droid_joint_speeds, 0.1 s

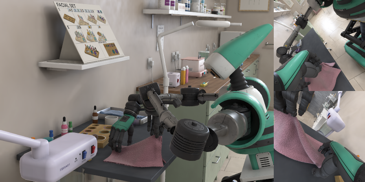R joints 100 22 -81 86 -86 55 162, 561 96 812, 2 7 -100, 20 98 7, 62, tips 15 8 124, 21 86 126, 4 85 125, -13 86 122, -28 88 110. L joints 105 77 -70 131 119 -71 -40, 400 152 898, 10 0 -99, 4 100 1, 0, tips 15 -51 120, 21 -68 125, 4 -65 124, -13 -65 122, -28 -67 109. Torso joints 112. Base. Camera -35 1516 1343, 35 -92 -18, -93 -36 2

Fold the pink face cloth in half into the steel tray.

[0.06, -0.06, -0.05, -0.02, -0.04, 0.07, 0.06, 0.35, 0.000, 0.000, 0.000, 0.000, 0.000, 0.000, 0.000, 0.000, 0.000, 0.000, 0.000, 0.000, 0.000, 0.000, 0.000, 0.00, 0.01, 0.00, 0.01, 0.00, 0.00, 0.00, 1.00, 0.000, 0.000, 0.000, 0.000, 0.000, 0.000, 0.000, 0.000, 0.000, 0.000, 0.000, 0.000, 0.000, 0.000, 0.000, 0.000, 0.000, 0.000, 0.00]
